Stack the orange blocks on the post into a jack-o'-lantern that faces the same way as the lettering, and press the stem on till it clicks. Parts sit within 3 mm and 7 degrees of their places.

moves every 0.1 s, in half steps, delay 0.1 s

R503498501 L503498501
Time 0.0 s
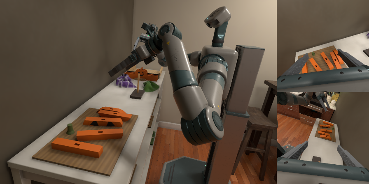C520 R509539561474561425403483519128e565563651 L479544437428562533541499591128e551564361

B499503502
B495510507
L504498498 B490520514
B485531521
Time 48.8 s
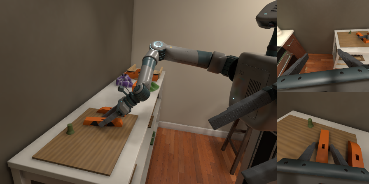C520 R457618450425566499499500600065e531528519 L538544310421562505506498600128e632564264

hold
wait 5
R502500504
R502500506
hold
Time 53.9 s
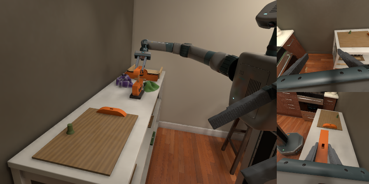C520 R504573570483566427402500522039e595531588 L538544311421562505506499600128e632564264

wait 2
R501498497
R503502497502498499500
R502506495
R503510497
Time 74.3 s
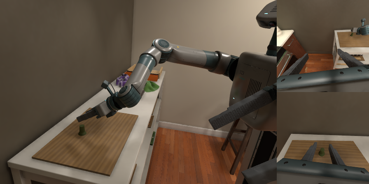C520 R442598425422555531537500593051e529523472 L538544310421562505506498600128e632564264

hold
hold
hold
hold
R490514507
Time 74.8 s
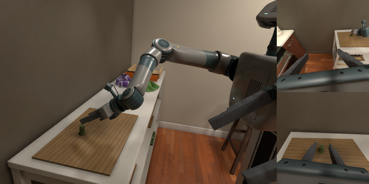C520 R444600425422555531538500593051e529523472 L538544310421562505506498600128e632564264

R478530509
R471546512
R469548513
R473548514
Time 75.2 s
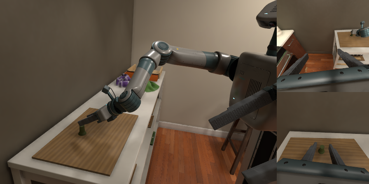C520 R441604426423555532538500593051e528527472 L538544310421562505506498600128e632563264

R477548512500498500500
R481542510
R484536509
R492522506
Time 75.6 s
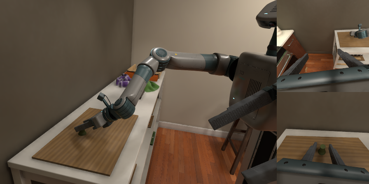C520 R436613427423555531537500593051e528535471 L538544310421562505506498600128e632564264

R497510503
hold
R503498503500500500461
hold
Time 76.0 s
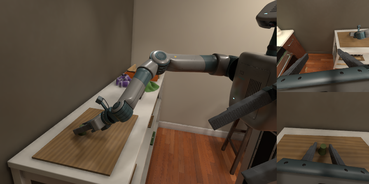C520 R435616428422555531537500593051e528538470 L538544310421562505506498600128e632564264

hold
hold
hold
hold
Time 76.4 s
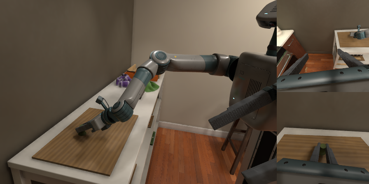C520 R435616428423555531537500593022e528537470 L538544310421562505506498600128e632564264

R501474502
R502448504
R505418513500502500500e502444514
R516408528500504500500e503430527
R529416559500510500500e502430547
